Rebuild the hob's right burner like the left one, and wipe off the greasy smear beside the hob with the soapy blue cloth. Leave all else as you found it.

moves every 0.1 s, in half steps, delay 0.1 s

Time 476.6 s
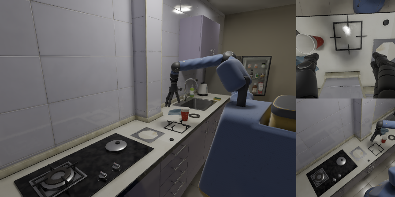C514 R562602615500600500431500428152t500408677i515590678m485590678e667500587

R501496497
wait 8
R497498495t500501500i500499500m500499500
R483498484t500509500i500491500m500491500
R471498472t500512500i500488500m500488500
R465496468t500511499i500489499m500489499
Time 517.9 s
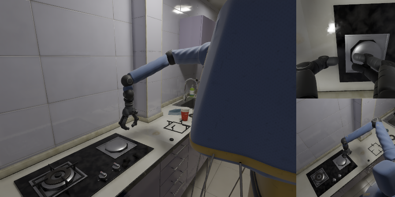C514 R469626532500600500430500428035t500470659i515528660m485528660e551495580

R575490577502522499500e598500529
R575488577502522499500e598498524
R575490577499522498500e598498520
R573488578500522500500e599498517
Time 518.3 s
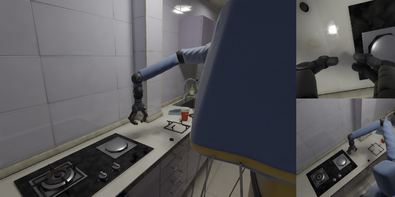C514 R485624549500600500420500441035t500470659i515528660m485528660e573494586

R573488578502520499500e595500514
R575488577502520499500e595500508
R575488577500522500500e596502505
R575488579500522500500
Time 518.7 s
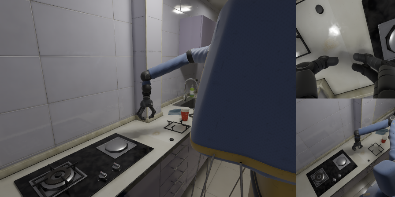C514 R501622567500600500411500454035t500470659i515528660m485528660e595493589

R577490578502522499500
R576490577501522497500
R574488576502520499500
R573488578502520499500
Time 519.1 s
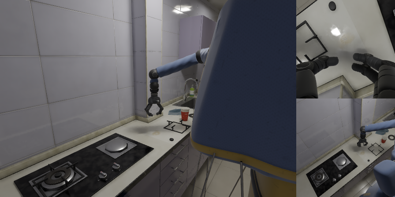C514 R517620584500600500405500469035t500470659i515528660m485528660e615493589

R575488577502522499500
R575488577500522500500
R575488577500520500500
R575488577502522499500
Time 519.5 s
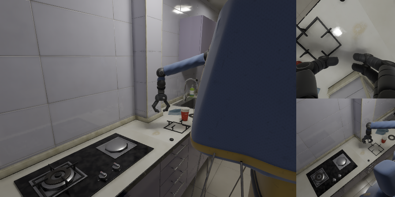C514 R533619602500600499401500485035t500470659i515528660m485528660e631494586

R575488577502522499500
R575488577502522499500
R575488577502520499500
R576488577502520499500
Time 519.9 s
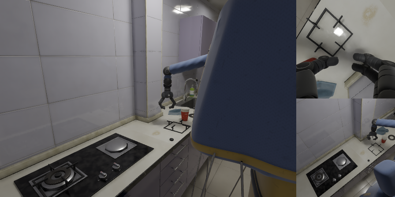C514 R549617620500600500400500501035t500470659i515528660m485528660e644495583

R576488577502522499500
R572488577502522499500
R572488577502522499500
R575488577502522499500
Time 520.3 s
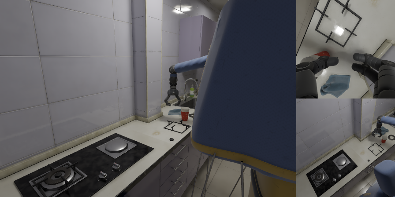C514 R565615637500600500401500517035t500470659i515528660m485528660e651495580

R576486577502520499500
R576488577502520499500
R576492577502522499500
R575498575502522499500
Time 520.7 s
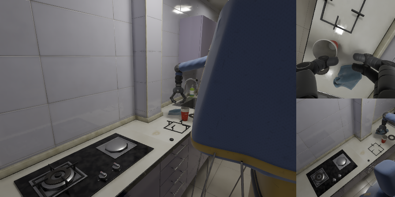C514 R582613655500600499405500532035t500470659i515528660m485528660e654495579

R577512568502520499500
R578528562502520499500
R579544553502518499500
R575556546503518501500
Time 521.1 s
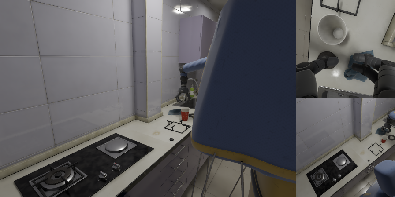C514 R599618670500600499412500547035t500470659i515528660m485528660e651496580

R573564541503516501500e459516515
R574566538504516498500e447516519
R572564539504516498500
R568558536502514499500
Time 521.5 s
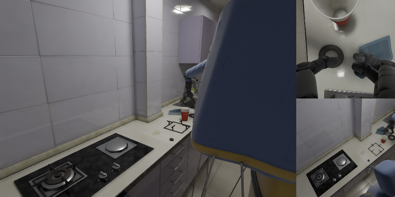C514 R612631678500600499417500556035t500470659i515528660m485528660e645499582

R553546523502510499500
R536532516502508499500
R520514506
R505502497
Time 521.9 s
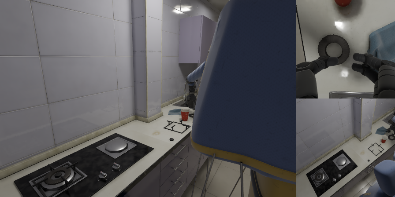C514 R625642686500600499423501563035t500470659i515528660m485528660e636504585

hold
hold
R497520493
R495546489
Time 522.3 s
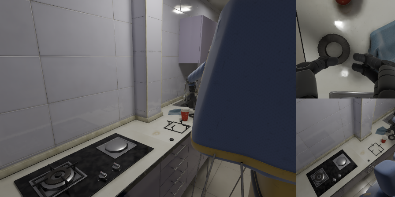C514 R625643686500600500423500563035t500470659i515528660m485528660e636505585

R495556489503500501500
R496550491
R498542492
R499532494
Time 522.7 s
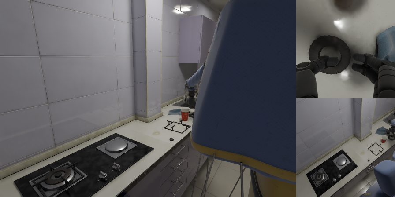C514 R623655685500600500422500563035t500470659i515528660m485528660e633510585

R499516494
hold
Ri500500501
Rt500500501
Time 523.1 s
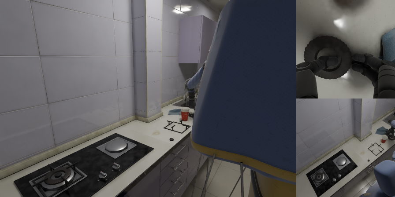C514 R624659684500600500423500563035t500470658i515528659m485528660e631513585

Rt500504501i500497501m500497501
Rt500505501i500496501m500496501
Ri500495500m500495500
Rt500503500i500495500m500495500
Ri500495500m500495500
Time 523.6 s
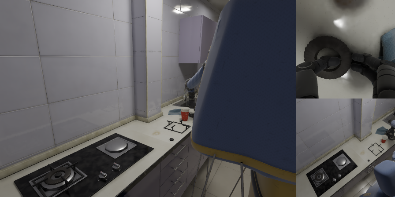C514 R624659684500600500423500563029t500474659i515525660m485525660e631514585

Rt500502500i500495500m500500501
Rt500503500i500495500m500501500
Rt500501499i500498499m500498499
Rt500508496i500494497m500492497
Rt500514492i500489494m500487494
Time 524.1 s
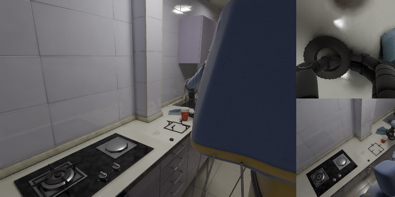C514 R623659684500600500423500563023t500476658i515520660m485521660e631514585

Rt500516492i500487494m500487494
Rt500517492i500486494m500486494
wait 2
Ri500485493
R501498497
R503490496508500507500
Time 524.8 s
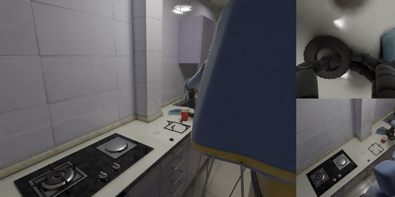C514 R624659684500600500423500563022t500476658i515520660m485521660e630514585

R506478493514500515500
R511466490520502524500
R511458490523500529500
R512456488526500532500
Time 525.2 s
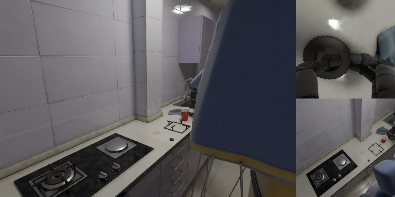C514 R624656684491599508423488563021t500477658i515521661m485521661e646507582

R511456486527500534500
R513458485527500534500
R515462484525500534500
R518464482525500534500
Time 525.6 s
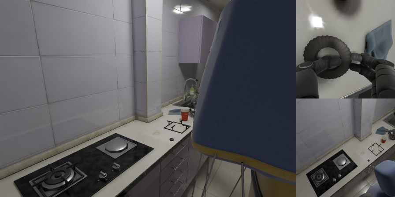C514 R626648682470592526429460558021t500477658i515520661m485521661e668496573

R522466481526500532500
R524468480526500532500e526506485
R525470477527500534500e509518496
R526474475526500532500
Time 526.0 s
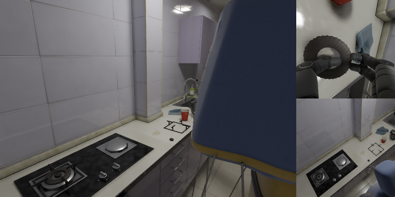C514 R629641680451577542441436548021t500477658i515521661m485521661e678491567

R526476476524498531500
R520480482520498524500e444546536
R511484486515500517500i500484491m500485492e433538541
R507488488511500515500
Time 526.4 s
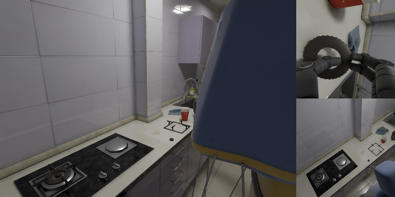C514 R634637676437558552455418536021t500477658i515521661m485521661e677495568

R507490486510500513500
R507486486510500511500
R507480488507500510500
R503476492505500506500
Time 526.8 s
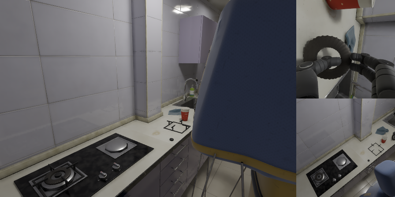C514 R636635675433549555461413531021t500477658i515521661m485521661e669499572

R502472495504502503500
R500464496
R502460495t500518489i500487494
R497454479500498500500
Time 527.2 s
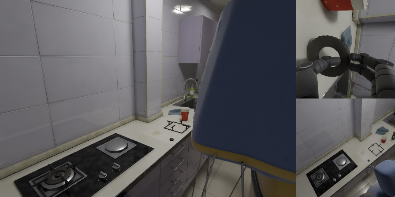C514 R636630674431545557465411529021t500475661i515518659m485519659e672497571

R488450461500494500500
R478454435500488500500t500518487i500488494m500488494
R467462412500484500500e487460506
R461468399500482500500
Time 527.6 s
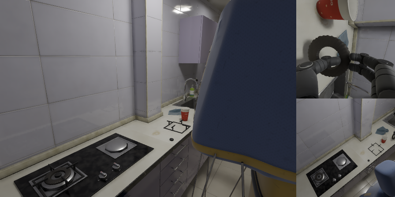C514 R633621666429545554464411527021t500475661i515518659m485519659e682487564

R451470384498478501500
R448466376498476501500
R456464388500478500500
R460468397501480502500
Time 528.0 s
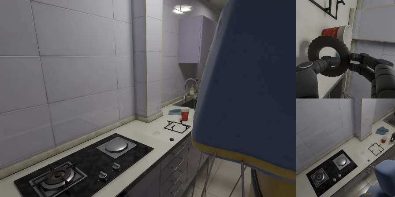C514 R624615645423546544460411522021t500475660i515518659m485519659e683474562

R459470400499480503500t500519487m500489495
R458472403498480501500
R452472403500478500500
R443476408500478500500
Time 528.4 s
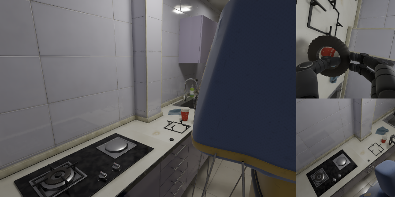C514 R615609623418545534458411516021t500475660i515518659m485519659e686465558

R430482414498478501500
R417488424498478501500
R409494435500476500500
R404498442500476500500
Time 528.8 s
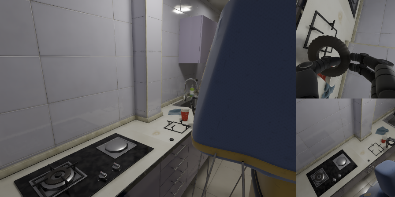C514 R600606605413545521456411510021t500475660i515518659m485519659e685460557

R403500444498478501500t500519486i500489495
R403500444498478501500
R403500444500478500500
R404500446500478500500
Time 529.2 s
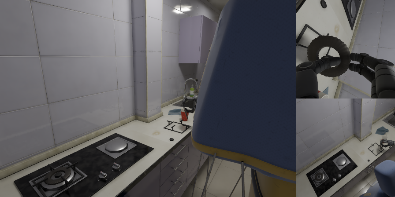C514 R580607593411545507455411503021t500476660i515519660m485519660e682462560

R404498446500480500500
R403498444499480498500
R404500444501478497500
R405500445500478500500
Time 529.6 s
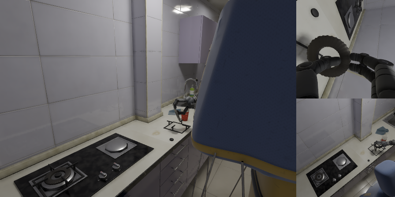C514 R558608581411545493455411496021t500476660i515519660m485519660e678467564

R405500445500480500500
R405498445500480500500
R405498445500480500500
R403498444502480499500
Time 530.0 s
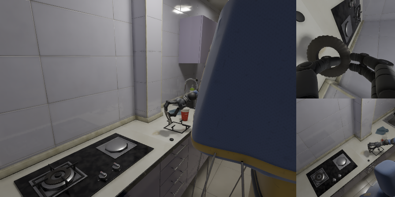C514 R537609569413545479456411489021t500476660i515519660m485519660e672476569

R403498444501478497500
R404498444499478498500
R405500445500480500500
R404500446502480499500
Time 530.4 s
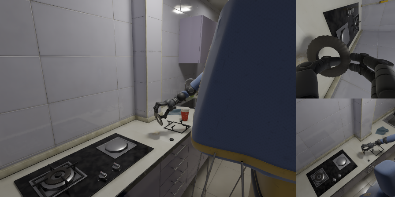C514 R516609557418545466458411482021t500476660i515519660m485519660e664490575

R403498444502480499500
R404498444500480500500t500519485i500489495m500489495
R404498444500480500500
R403498444502480499500
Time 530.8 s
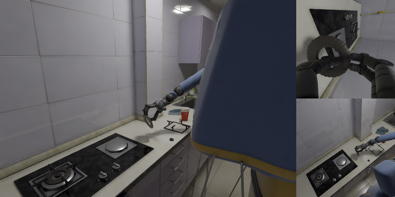C514 R498610547423545455461411477021t500476660i515519660m485519660e652506579

R403498444502480499500
R403500444500480500500e403566515
R403498444500480500500
R403498444502480499500
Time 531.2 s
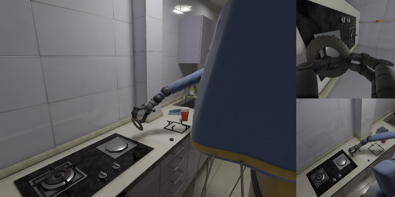C514 R474611534432545443466411471021t500477659i515520660m485520661e633522583

R404498444502480499500
R408502446502480499500
R417508451502482499500
R444522467500488500500
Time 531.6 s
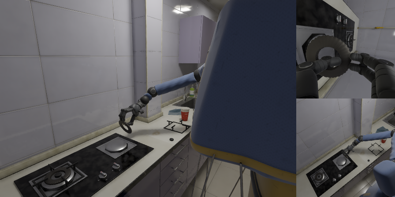C514 R453612522441545433471411465021t500477659i515520660m485520661e609534583

R477536484e459520493
R500530496
hold
hold
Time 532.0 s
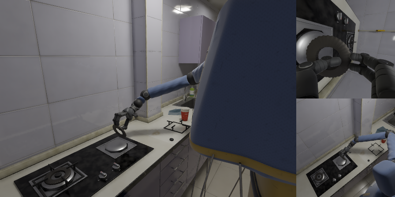C514 R445618518445545429473411464021t500477659i515520660m485520661e598539582

hold
R498498496502500499500
hold
R501506497503500496500
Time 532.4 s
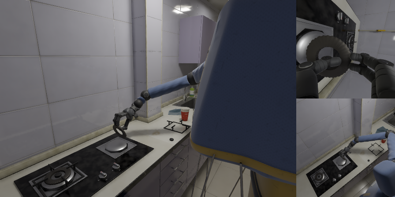C514 R445619518445545430473411464021t500477659i515520661m485520661e598539582

R501528497508502494500
R494542492516502488500
R487540482523502483500
R481530474528500480500
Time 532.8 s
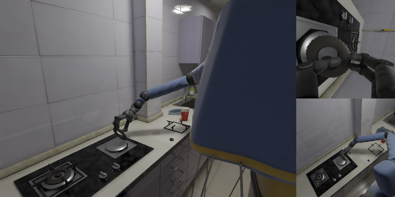C514 R445625518447552433468415459021t500477659i515520661m485520661e595540581

R483526473531500476500
R481518474531500476500t500517488i500486493m500487494
R483518475531500476500
R484518476531500476500
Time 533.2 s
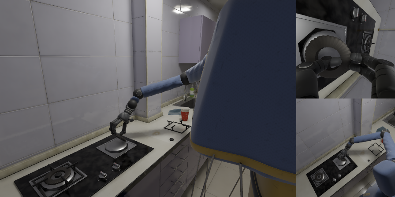C514 R441632513457572446456431443021t500477658i515520661m485521661e581538581

R484520476531500476500e403484482
R484522476531500476500e398482477
R487524477531500476500
R489526481533500476500
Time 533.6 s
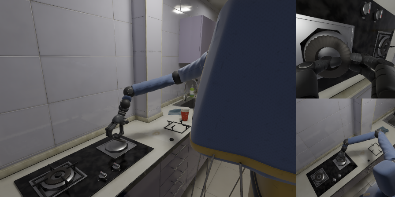C514 R439637509468587461447450432021t500477658i515520661m485521661e562535577

R490526483533500476500
R490526485529500477500
R494524487525500479500
R496520491525500482500e415488456
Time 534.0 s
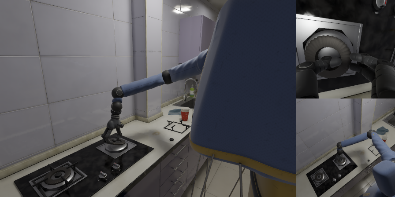C514 R436645507486598484440479423021t500477658i515521661m485521661e541534569

R498518490523500483500e415474456
R498514492520500486500e420466458
R498512492516502488500t500516490m500486493e433472461
R499508494513502490500e449482467
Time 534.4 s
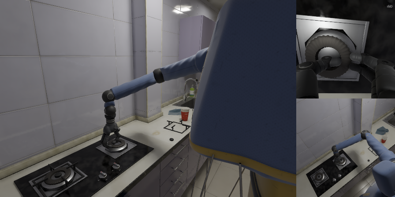C514 R435650506498600499439498421021t500477658i515520661m485521661e524529560

R501502497508500494500e471492481
hold
hold
hold
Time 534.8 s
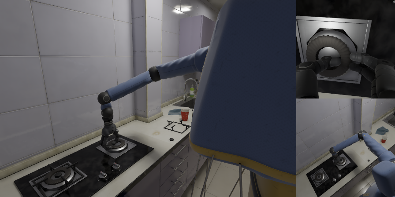C514 R435651506502600505439506421021t500477658i515520661m485520661e517526556

R501500497500500500500t500510494i500491496m500492496
Rt500502499i500498499m500498499
Rt500499500i500501500m500501500
Rt500497500i500503500m500503500
Rt500496500i500505500m500505500
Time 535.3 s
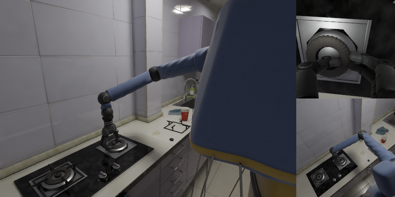C514 R435651506502600505439506421022t500476658i515520660m485521661e517526556

Rt500496500i500506500m500506500
Ri500506500
Rt500499500m500504500
hold
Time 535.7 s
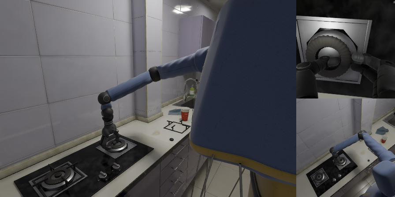C514 R435651506502600505439505421031t500472658i515526660m485525660e517526556

Rt500501501i500502501
Ri500501501
Rt500501500
Rm500499500
R501492497t500497500i500504501m500502500e497494499
R501474497i500505501e489466501
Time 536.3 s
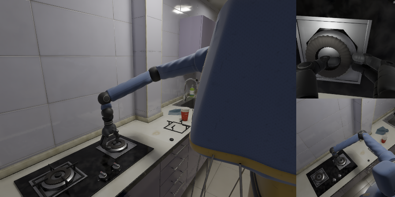C514 R435651506502600505439505421032t500473659i515527660m485527660e517526556

R503454496i500503501e493446508
R511438499i500499500e501434515
R532438507500502500500e510432522
R561448517500504500500e540450538
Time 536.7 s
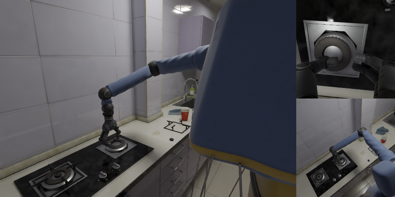C514 R437641506502600505439505421037t500470659i515530661m485529660e516516558

R588468527497504499500e569476551
R601484530497504499500
R603496531497506499500
R601502530500506500500
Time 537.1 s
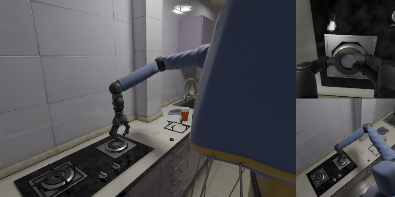C514 R456636512501600504436504423037t500470659i515529660m485529660e529508568

R600502528500504500500
R599502526499504498500e588498540
R600502528497506499500e593496538
R599502531
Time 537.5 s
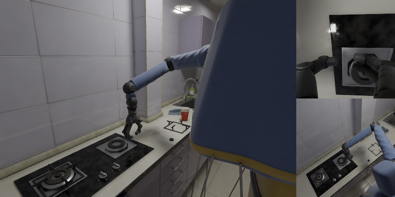C514 R477637518501600503433503426037t500470659i515529660m485529660e549508578

R601502531499504498500
R601502530500506500500
R600502528500506500500
R600504528497506499500e609494519
